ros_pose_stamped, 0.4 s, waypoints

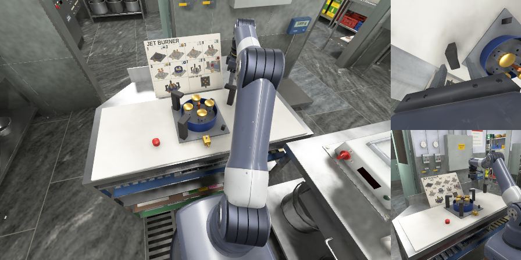R 631 -207 173, 1 1 -100, -76 65 0, 48. Base. Head -14 52. Camera 14 134 647, 60 -15 -79, -24 -97 0
pose: {position: {x: 0.6312, y: -0.2071, z: 0.1732}, orientation: {x: -0.415, y: 0.910, z: 0.003, w: 0.005}}
gripper: {position: 0.0480}
base: {forward: 0.0000, left: 0.0000, turn_left: 0.000}
head: {pan: -0.244, tilt: 0.909}

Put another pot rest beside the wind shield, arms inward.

pose: {position: {x: 0.6297, y: -0.2223, z: 0.1550}, orientation: {x: -0.415, y: 0.910, z: 0.001, w: 0.004}}
gripper: {position: 0.0473}
base: {forward: 0.0000, left: -0.0003, turn_left: 0.000}
